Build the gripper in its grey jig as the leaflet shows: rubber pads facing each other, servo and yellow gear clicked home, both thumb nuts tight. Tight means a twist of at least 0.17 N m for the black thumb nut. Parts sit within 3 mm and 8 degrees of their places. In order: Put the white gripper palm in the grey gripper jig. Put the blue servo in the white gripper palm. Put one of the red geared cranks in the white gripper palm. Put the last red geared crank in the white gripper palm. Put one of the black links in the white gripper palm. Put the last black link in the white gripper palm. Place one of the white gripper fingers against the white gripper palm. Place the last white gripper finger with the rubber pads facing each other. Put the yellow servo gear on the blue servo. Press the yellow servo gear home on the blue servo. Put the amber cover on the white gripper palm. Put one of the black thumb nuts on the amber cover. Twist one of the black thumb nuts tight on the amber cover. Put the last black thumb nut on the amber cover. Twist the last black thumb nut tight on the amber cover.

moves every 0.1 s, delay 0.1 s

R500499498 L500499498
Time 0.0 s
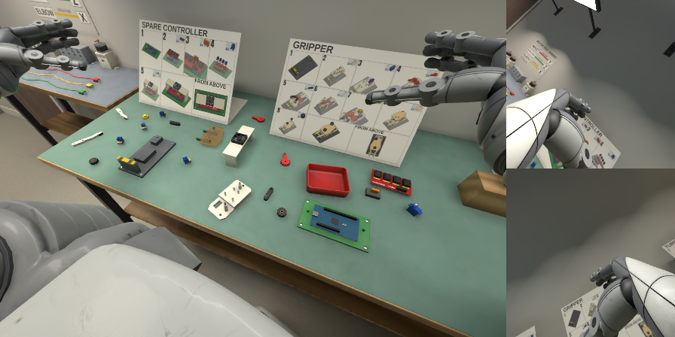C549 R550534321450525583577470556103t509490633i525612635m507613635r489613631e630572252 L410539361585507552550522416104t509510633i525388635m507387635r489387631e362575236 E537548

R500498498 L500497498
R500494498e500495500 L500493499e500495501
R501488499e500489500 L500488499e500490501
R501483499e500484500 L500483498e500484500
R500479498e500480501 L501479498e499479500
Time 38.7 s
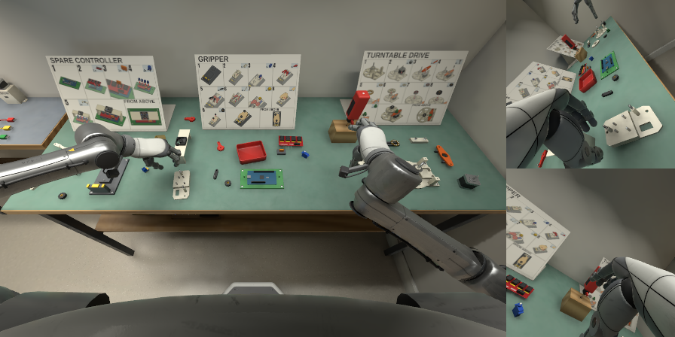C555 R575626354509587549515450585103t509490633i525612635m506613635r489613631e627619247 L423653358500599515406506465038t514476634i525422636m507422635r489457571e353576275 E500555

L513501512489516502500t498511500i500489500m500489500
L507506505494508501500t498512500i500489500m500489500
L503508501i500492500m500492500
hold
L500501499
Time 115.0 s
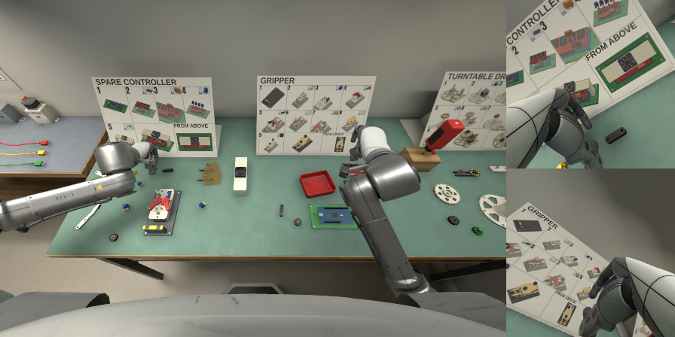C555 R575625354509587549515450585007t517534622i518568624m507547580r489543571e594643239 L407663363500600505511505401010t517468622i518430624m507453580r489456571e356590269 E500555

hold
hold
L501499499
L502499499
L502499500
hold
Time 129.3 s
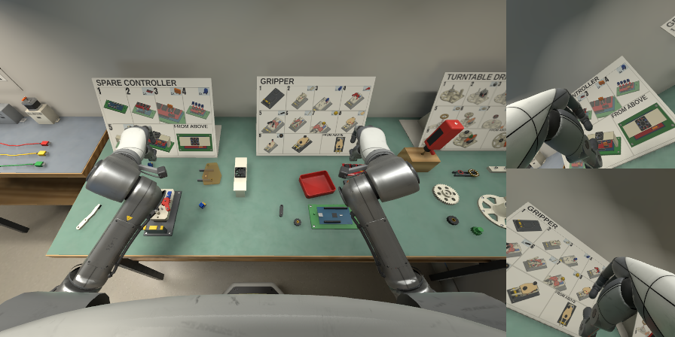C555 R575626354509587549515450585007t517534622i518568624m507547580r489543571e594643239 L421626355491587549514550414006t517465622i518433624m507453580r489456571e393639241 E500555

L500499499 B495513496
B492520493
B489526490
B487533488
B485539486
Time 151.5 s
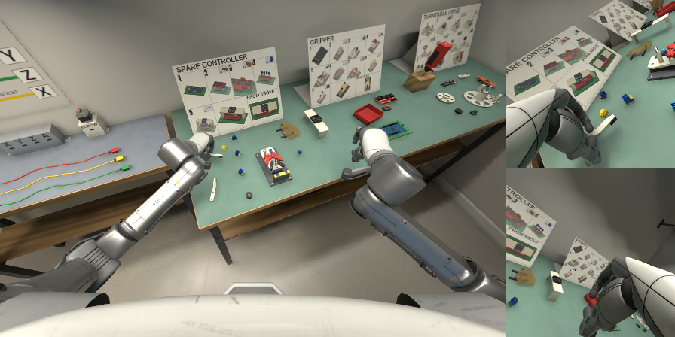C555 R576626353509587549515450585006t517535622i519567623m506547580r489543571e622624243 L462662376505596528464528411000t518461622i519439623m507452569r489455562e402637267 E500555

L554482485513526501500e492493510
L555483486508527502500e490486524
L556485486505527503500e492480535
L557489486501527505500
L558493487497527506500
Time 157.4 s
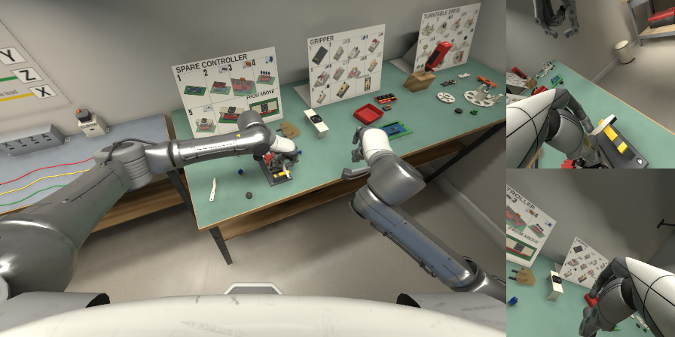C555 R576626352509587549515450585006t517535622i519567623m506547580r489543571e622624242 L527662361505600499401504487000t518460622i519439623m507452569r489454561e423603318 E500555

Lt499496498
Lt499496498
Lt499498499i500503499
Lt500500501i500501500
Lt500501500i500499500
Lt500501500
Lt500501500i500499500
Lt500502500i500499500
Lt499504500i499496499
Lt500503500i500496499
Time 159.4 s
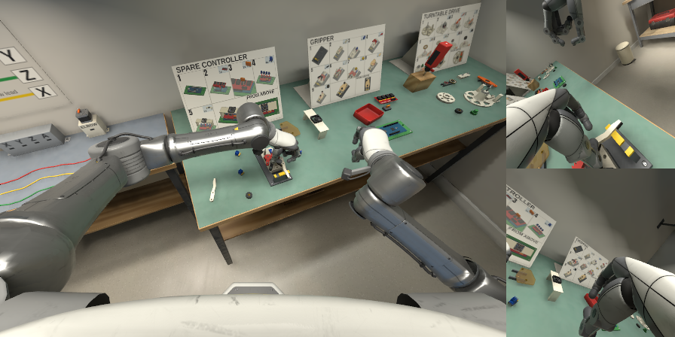C555 R576626352509587549515450585006t517535622i519567623m506547580r489543571e622624242 L527654362505600499401505487006t517465622i518433624m507454579r489456571e422600320 E500555

L496490519
L497493516
L498496509
L498497503
hold
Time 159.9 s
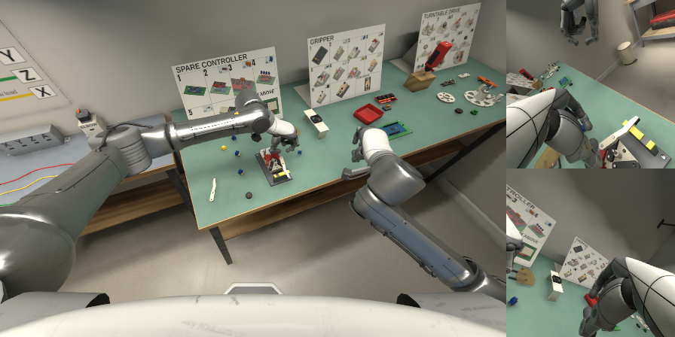C555 R576626352509587549515450585006t517535622i519567623m506547580r489543571e622624242 L526650369505600499401504487006t517465622i518433624m507454579r489456571e423595323 E500555

hold
hold
L497500498500495499500t500497500i500504500
L495500496500489499500t501495500i501505500
L492500493500481500500i501505500
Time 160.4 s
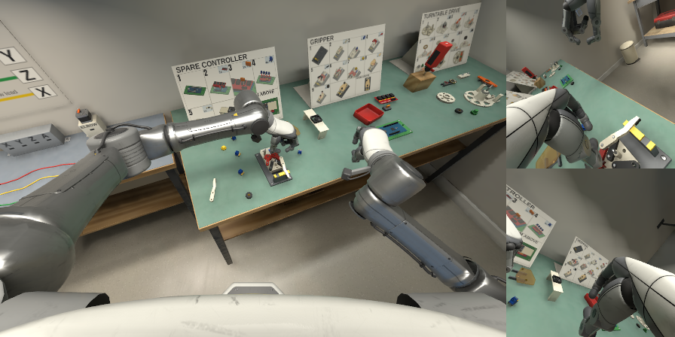C555 R576626352509587549515450585006t517535622i519567623m506547580r489543571e622624242 L525651369505600499402505483004t517464622i518434624m507454579r489456571e423596322 E500555

L490501491501475500500t501495500i501506500
L488500490501468500500t501495500i501505500
L486500489501464500500i501506499
L486501489501462500500t501495500i500505499
L487502489501462500500t500498500i500502499
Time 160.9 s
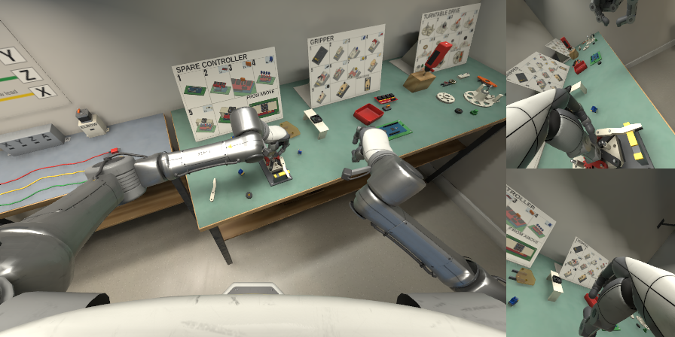C555 R576626352509587549515450585006t517535622i519567623m506547580r489543571e622624242 L519651365505600503429505430000t518457622i520443624m507454580r489456571e418613309 E500555

L487504489501464501500t500495498i500505497m500499498r500500497
L488505490501466501500t500495498i501506497m500500496
L489504491501471501500t500495498r500500497
L491502493501476502500t500495498m500500497r500500497
L494501494500483502500t500495498m500500497r500500497
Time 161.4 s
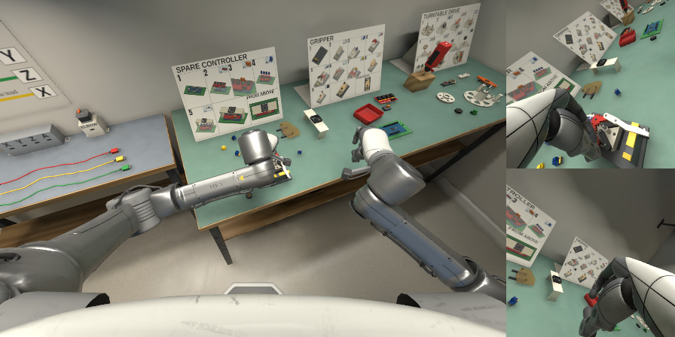C555 R576626353509587549515450585006t517535622i519567623m506547580r489543571e622624243 L513653361503600506474506404000t519456622i520444623m507453576r489456568e425625299 E500555

L496501496500488501500t500495498m500500497r500500497
L497501497t500495498m500500497r500499497
Lm500500497r500499497
Lm500500497r500499497
Lm500499497r500499498
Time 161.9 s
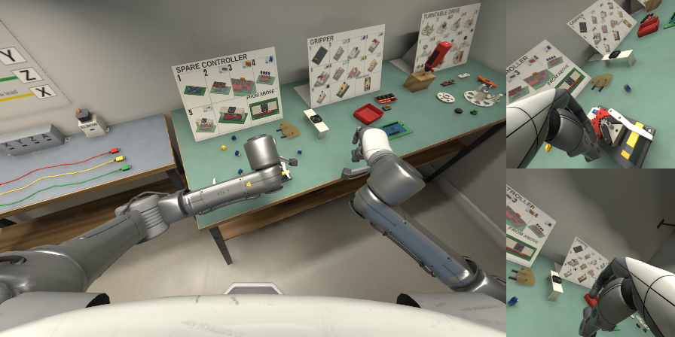C555 R576626353509587549515450585006t517535622i519567623m506547580r489543571e622624243 L512653360502600506488506401000t519456622i520444623m507453571r489455563e429628296 E500555

L499500499r500499498
L499505499r500499499e499499502
L499512499
L499516499
L500516499
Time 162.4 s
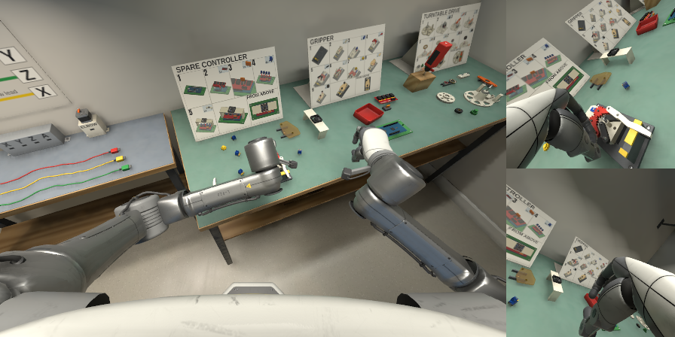C555 R576626353509587549515450585006t517535622i519567623m506547580r489543571e622624243 L512656360501600506487506401000t519456622i520444623m507452569r489454561e429628296 E500555

L501513499500499501500
L502509498
L503504498
L503499498
L502492498t500495498
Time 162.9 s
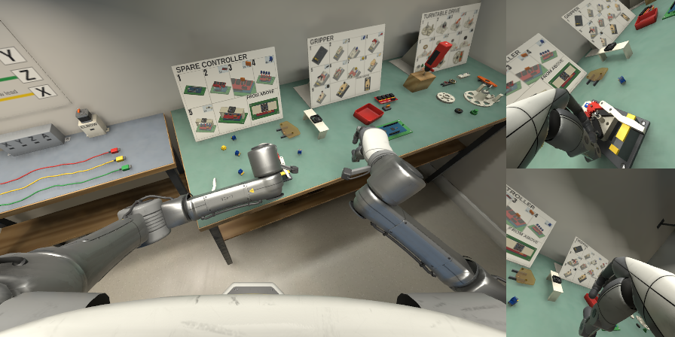C555 R576626353509587549515450585006t517535622i519567623m506547580r489543571e622624243 L513662360500600506488506401000t519456622i520444623m507452569r489454561e431630295 E500555

L499483499
L496475499e497493509
L492473500
L489479500
L488487500
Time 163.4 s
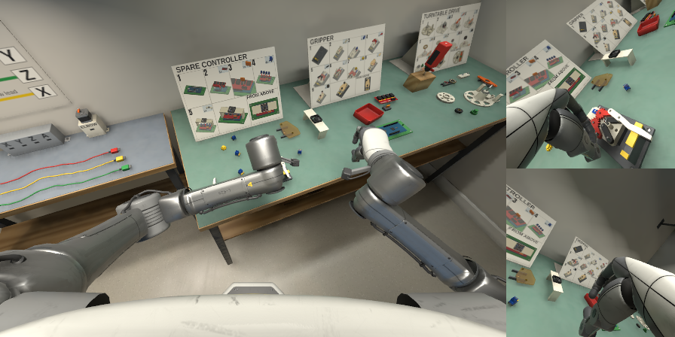C555 R576626353509587549515450585006t517535622i519567623m506547580r489543571e622624243 L511652360500600506488506401000t519456622i520444623m507452569r489454561e430627297 E500555

L491494500
hold
hold
hold
L492500498501505499500t500497499i501503498r500500501
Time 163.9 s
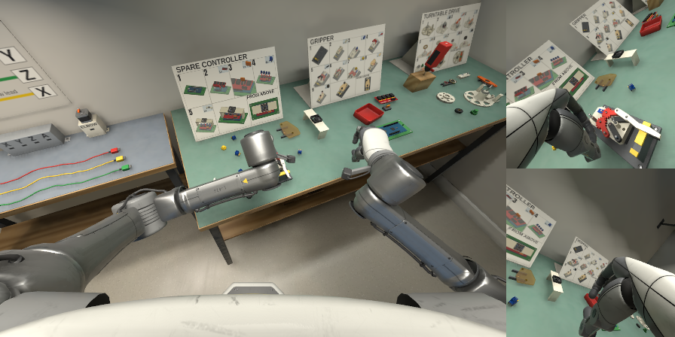C555 R576626353509587549515450585006t517535622i519567623m506547580r489543571e622624243 L509650360500600506488506401000t519456622i520444623m507452569r489454561e428627298 E500555

L484502497502512499500t499503500i499497500m500499503r500501504
L472503496503519499500t498510500i498489500m500501505r500502509
L462503495503525499500t498512500i498487500m500501509r500502509e437485492
L453502495503532499500e424473491
L449501494503536500500m500500506e419461491
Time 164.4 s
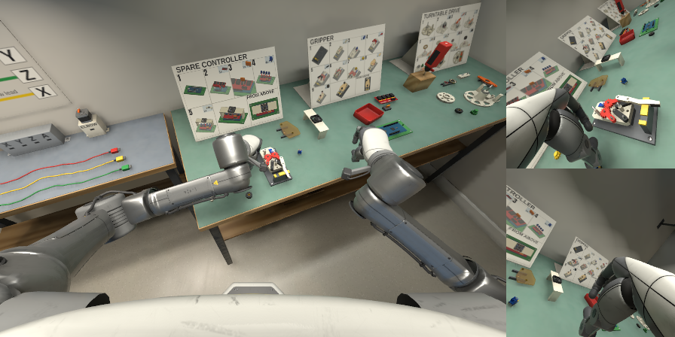C555 R576626353509587549515450585006t517535622i519567623m506547580r489543571e622624243 L494652359503599510453510412008t517467622i518431623m507453577r489456571e402621294 E500555

L447506493502538500500e424450493
L447512493500538501500e434439499
L449515495498536501500
L452514497496533501500
L459511498495527501500
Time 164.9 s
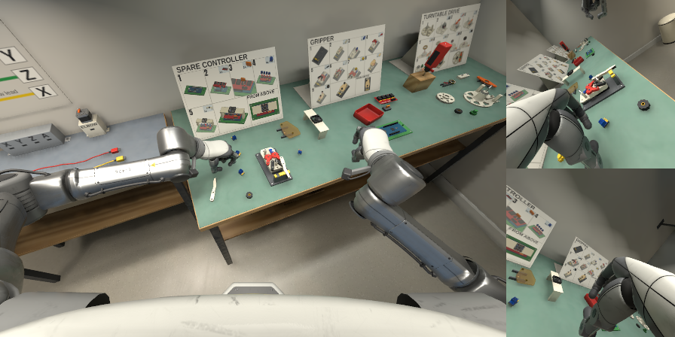C555 R576626353509586549515450585006t517535622i519567623m506547580r489543571e623624243 L469658356506600507409508460010t517468622i518430623m507453580r489456571e372591295 E500555

L468509499495521501500
L481509499497512501500
L493509499498505500500
L498507498
hold
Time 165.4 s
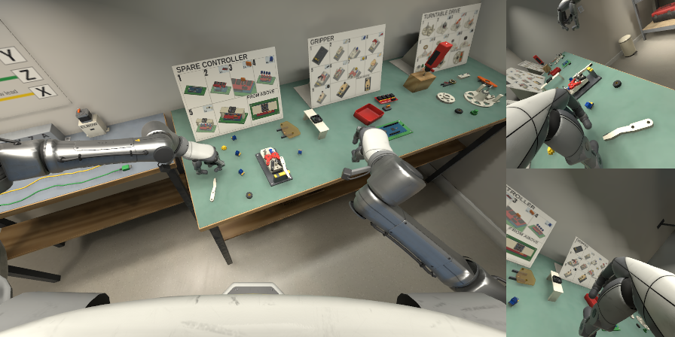C555 R576626353509587549515450585006t517535622i519567623m506547580r489543571e623624242 L460663356506600501402506479011t517468622i518430623m507453580r489456571e370579300 E500555

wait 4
L501499499
hold
hold
hold
L502504493
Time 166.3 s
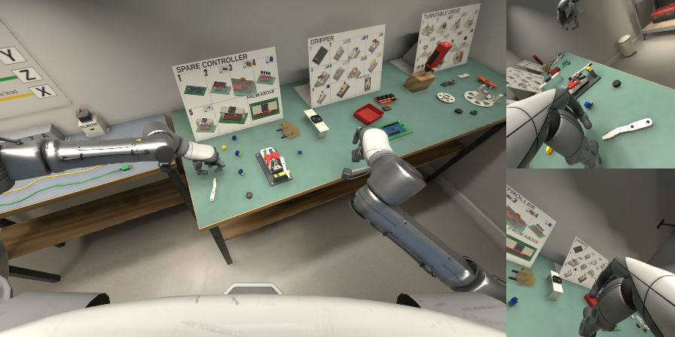C555 R576626353509587549515450585006t517535622i519567623m506547580r489543571e623624242 L460663356506600501402506479011t517468622i518430623m507453580r489456571e370579300 E500555

L505511487
L506516484
L505518485
L503517490
L501514495
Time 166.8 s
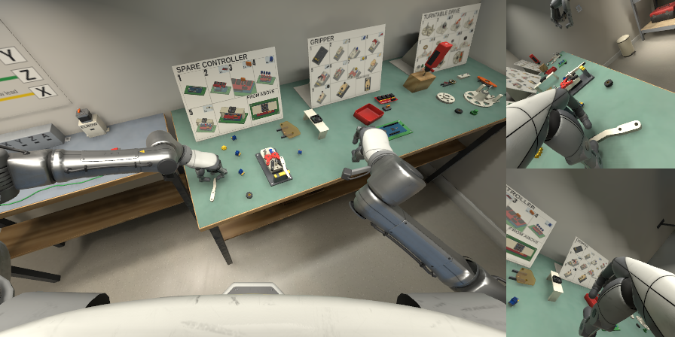C555 R576626353509587549515450585006t517535622i519567623m506547580r489543571e623624243 L462669350506600501402506479011t517468622i518430623m507453580r489456571e371584298 E500555

L500508498
hold
hold
Lt500498501i500503500
Lt500496501i500504501
Li501504501
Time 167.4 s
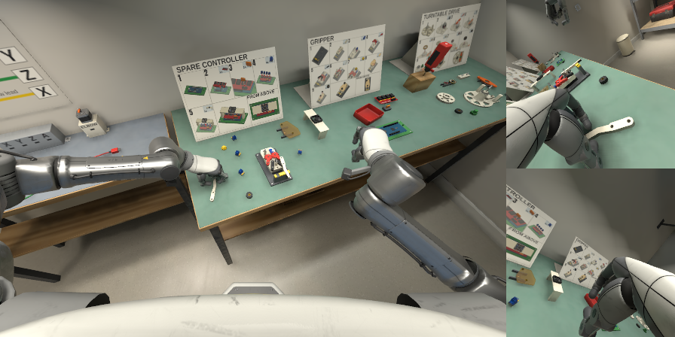C555 R576626353509587549515450585006t517535622i519567623m506547580r489543571e623624243 L462673349506600501402506479009t517468622i518431623m507453580r489456571e371587298 E500555

Lt501496500i501505500
Lt501495500i501506500
hold
Lt500496500i500505500
L499501498t501496500i501506500
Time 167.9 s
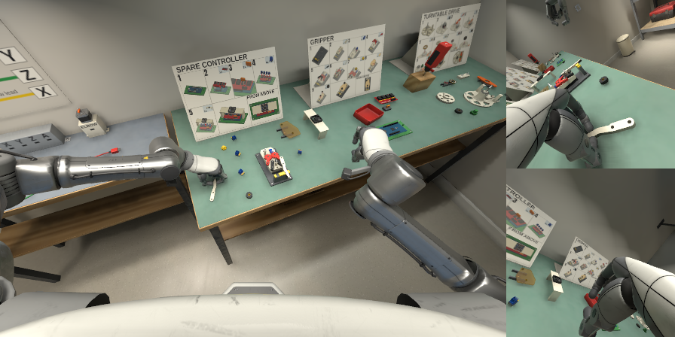C555 R576626353509587549515450585006t517535622i519567623m506547580r489543571e622624243 L462673350506600501402506479001t518462622i519437624m507453580r489456571e371587298 E500555

Lt500498500i500503499
Lt500496498i501505497m500500497r500500498
Lt500495498r500500497
Lt500494498i501506497m500500496r500500497
Lt500494499i501506498m500500497r500500497
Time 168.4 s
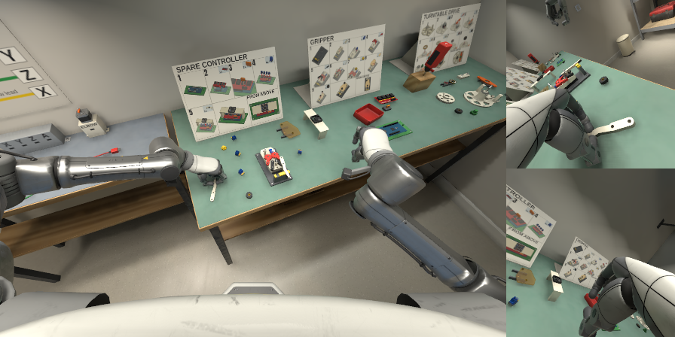C555 R576626353509587549515450585006t517535622i519567623m506547580r489543571e622624243 L462673349506600501402506479000t518460622i519438623m507453578r489456570e371587297 E500555

Lm500500497r500500497
Lt500495498m500500497r500500497
hold
Lt500495498m500500497r500499497
hold
